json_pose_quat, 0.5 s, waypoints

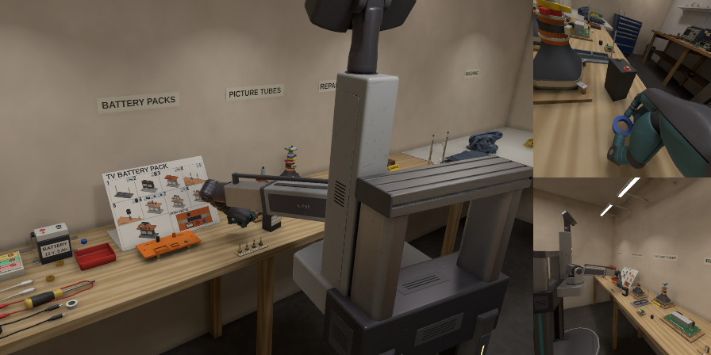R 613 178 842, 34 -15 -93, -42 -91 -1, 12, tips 17 26 104, 17 72 105, 7 33 73, -8 29 66, -17 31 58. Base. Camera -748 727 1603, 84 -41 -35, -43 -90 2
{"arm": {"position": [0.613, 0.178, 0.842], "rotation": [0.036, 0.960, -0.210, 0.184], "gripper": 0.012, "thumb": [0.017, 0.026, 0.104], "index": [0.017, 0.072, 0.105], "middle": [0.007, 0.033, 0.073], "ring": [-0.008, 0.029, 0.066], "little": [-0.017, 0.031, 0.058]}, "base": [0.000, 0.000, 0.000]}

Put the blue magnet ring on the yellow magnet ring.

{"arm": {"position": [0.635, 0.148, 0.913], "rotation": [0.002, 0.981, -0.027, 0.191], "gripper": 0.000, "thumb": [0.018, 0.030, 0.103], "index": [0.018, 0.068, 0.104], "ring": [-0.008, 0.029, 0.065], "little": [-0.016, 0.031, 0.060]}}
